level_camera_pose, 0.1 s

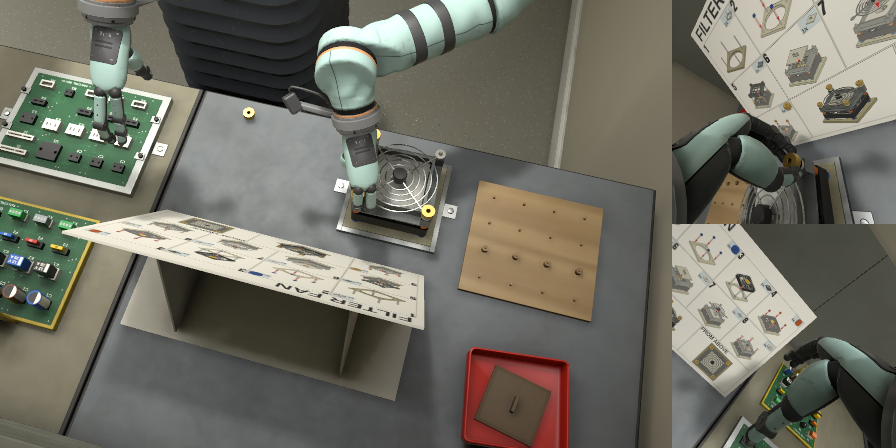R -262 689 460, 0 100 0, -25 0 -97, 81, tips 13 -10 103, 18 89 104, 3 90 105. L 29 835 405, 1 100 0, -30 0 96, 13, tips 13 -26 104, 20 -52 105, 6 -52 105. Base. Camera 933, 0 92 39, 100 0 0
R434672365500600500475500403081t500500500i500500500m500500500 L507709351501600500470500596013t500500500i500500500m500500500 B500500500

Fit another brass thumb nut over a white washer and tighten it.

L507709352501600500522500598000t501487496i499506498m500505498
